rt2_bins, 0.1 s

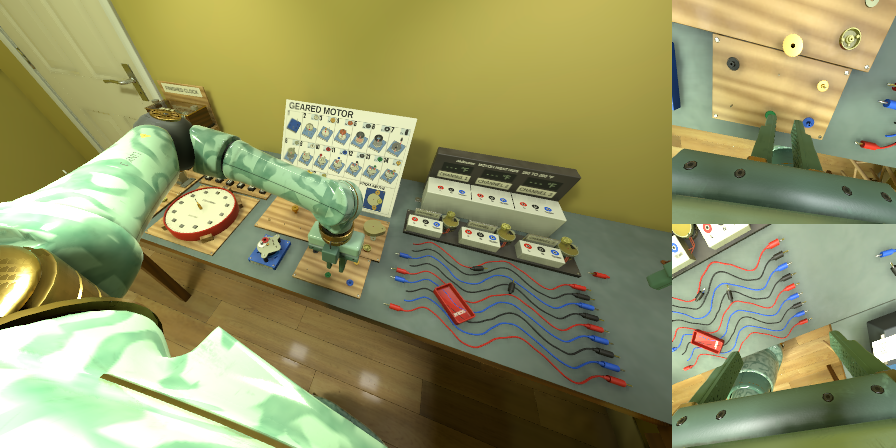R 519 -355 232, 0 0 -100, 0 -100 0, 110. L 402 183 55, 0 1 -100, 17 -98 -1, 20. Base. Camera 148 39 530, 58 33 -74, 49 -87 0

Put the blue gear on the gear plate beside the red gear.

0 128 128 128 128 128 128 0 128 120 125 128 128 128 206 128 128 128
